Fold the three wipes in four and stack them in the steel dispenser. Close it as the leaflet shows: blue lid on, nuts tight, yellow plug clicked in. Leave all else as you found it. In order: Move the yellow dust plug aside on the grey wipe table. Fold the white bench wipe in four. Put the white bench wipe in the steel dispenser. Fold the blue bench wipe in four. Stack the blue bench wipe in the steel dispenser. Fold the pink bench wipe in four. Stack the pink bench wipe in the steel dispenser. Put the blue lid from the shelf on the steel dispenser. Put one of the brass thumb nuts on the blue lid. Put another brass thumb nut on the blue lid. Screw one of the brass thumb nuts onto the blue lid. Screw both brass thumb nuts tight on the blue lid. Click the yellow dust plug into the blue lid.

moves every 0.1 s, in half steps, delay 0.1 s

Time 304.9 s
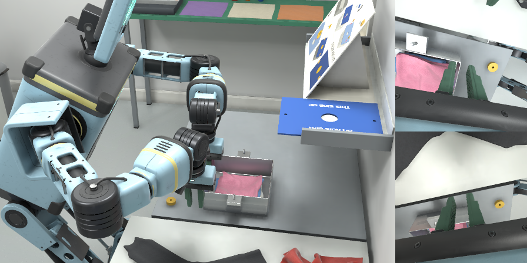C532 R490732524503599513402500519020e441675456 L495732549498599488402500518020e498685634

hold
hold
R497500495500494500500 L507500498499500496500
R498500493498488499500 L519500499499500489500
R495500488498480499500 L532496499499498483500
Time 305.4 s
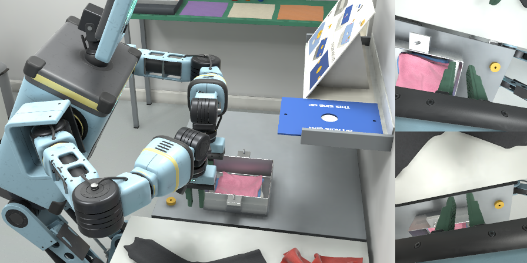C532 R489732524502599512401500516020e441675456 L496732549500599487402502518020e498685634

R492500483498472499500 L543494495496498476503
R489502480498468501500 L547494495496498472500
R490502478496464501500 L549490495496498470500
R491502479496464499500 L549488497497498468500
R491500481496464499500 L547486497497498468503
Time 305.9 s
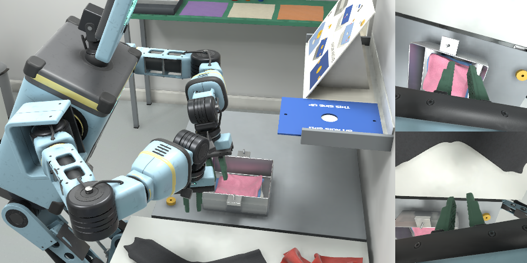C532 R487732519499600510401500487020e439676454 L508730548524596484405527516023e498682634

R489500480496464499500 L543484495496498470500
R488502482496464499500 L540484497496498470500e499478502
R490502483496464499500 L538482498496498472500
R490502483496464499500 L535480500497498472503
R490502485496464499500 L535480500497498472500
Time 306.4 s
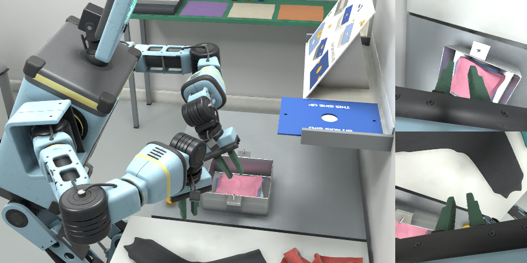C532 R484733513497600505413500451020e434677452 L520725548552583482417555513029e498676635

R490502485496464499500 L534474497497500474500
R488502484497464497500e487494496 L532472499497500474500
R488502484497464497500 L532470499497498474500
R489502487497464497500 L529468500496498476500
R489502487499464498500 L527468499498498477503
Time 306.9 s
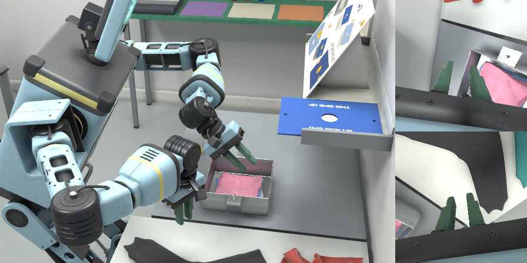C532 R481733509498600502432500426020e431676451 L529718547570569480432572510029e498673635

R491502487499464498500 L523464500496498476500
R491502489499464498500 L519464499496498476500
R490502491499464498500 L516464502496498476500
R492502492498464499500 L514464502498500477503
R491502493498464499500 L512462503499498475500e496476499
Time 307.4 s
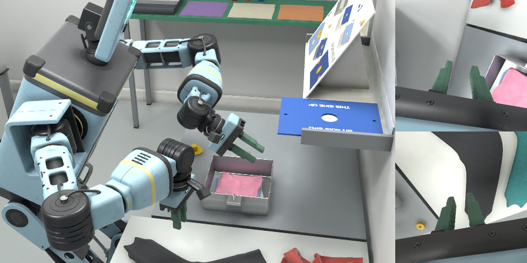C532 R479734506500600500465500406020e426677449 L534707547585549479451587507035e497668635

R491502493500464500500e485498494 L510462503497498474500
R491502493500464500500 L508462502496498476500
R493502494500464500500 L508460502496498476500
R493504494500464500500 L508460502497498474500
R493502494500464500500 L508456502497498474503
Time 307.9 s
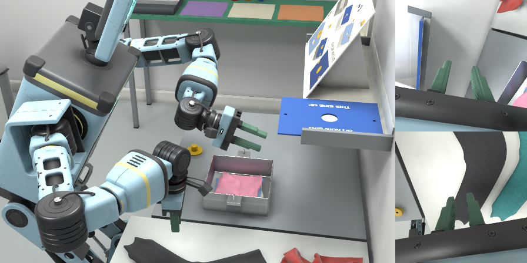C532 R477735505500600500496500400020e424678448 L536698548593529480471596504035e496664634

R491502495500464500500 L505456504498498477500
R493502496500464500500 L503456503498498477500
R495502496500466500500 L503456503496500476500
R495502496499470502500 L503462503498500479500
R496500499499478502500 L501470502499498483500e494482498
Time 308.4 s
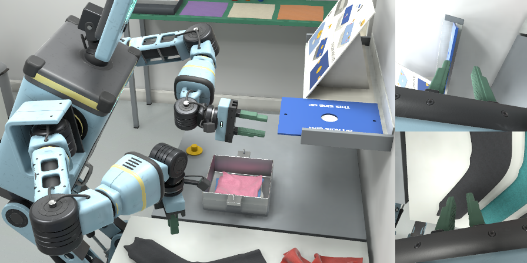C532 R475735503500600500529500404020e421678447 L538686549598507480493600501038e495660633

R498500499500484500500 L499480502499498489500
L500490500
hold
hold
hold
hold
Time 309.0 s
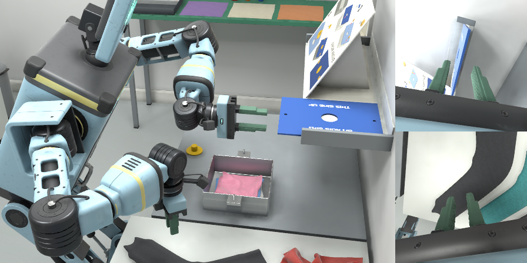C532 R474735503500600500538500408020e421679447 L538682549598500481500600500038e494658633

L506500500
L513500497500500500492
L524502496
L531502494498502499488
L535502493
L538502492500500500495
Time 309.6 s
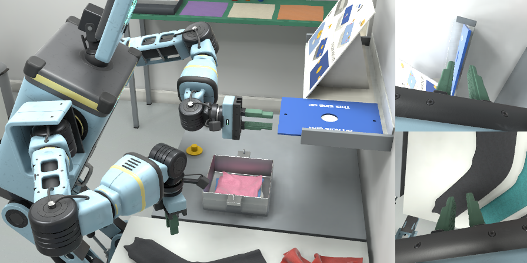C532 R474735503500600500538500408020e421679447 L544682548598500481500600499023e495660633

L538500492
L533500493e498498493
L526500497e499498498
L517498499
hold
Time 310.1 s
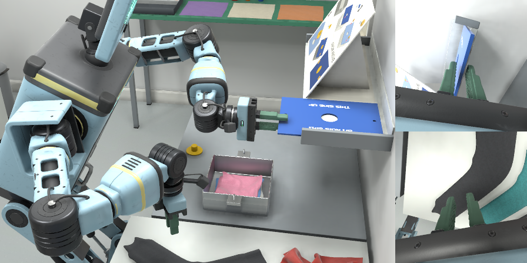C532 R474735503500600500538500408020e421679447 L552682546598500481500600500018e495661631

L502498499
hold
hold
L498502499500500500482
hold
L500500500
